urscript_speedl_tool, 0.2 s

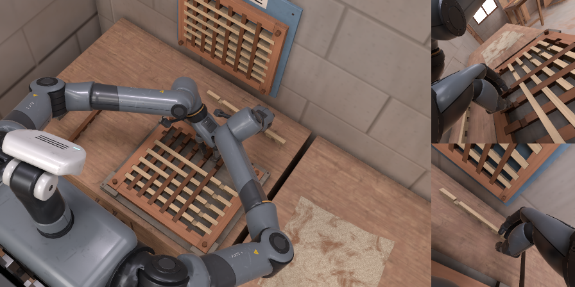R 205 1311 785, 1 100 2, 59 -2 81, 17, tips 17 30 123, 25 63 124, 6 64 124, -13 40 66. L 72 1326 704, 3 100 -7, -82 7 57, 18, tips 17 -29 124, 25 -64 125, 6 -64 125, -13 -41 62. Base. Camera 2264, 6 87 49, 100 -7 0

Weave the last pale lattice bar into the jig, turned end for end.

speedl(in_tool([0.212, 0.094, 0.030, -0.03, -0.03, 0.05]), a=5) # right
rq_move(209) # right
set_thumb([0.000, 0.000, 0.000]) # right
set_index([0.000, 0.000, 0.000]) # right
set_middle([0.000, 0.000, 0.000]) # right
set_ring([0.000, 0.000, 0.000]) # right
speedl(in_tool([0.063, 0.229, -0.017, -0.04, -0.03, -0.05]), a=5) # left
rq_move(208) # left
set_thumb([0.000, 0.000, 0.000]) # left
set_index([0.000, 0.000, 0.000]) # left
set_middle([0.000, 0.000, 0.000]) # left
set_ring([0.001, 0.003, 0.005]) # left
set_base([0.000, 0.000, 0.00])
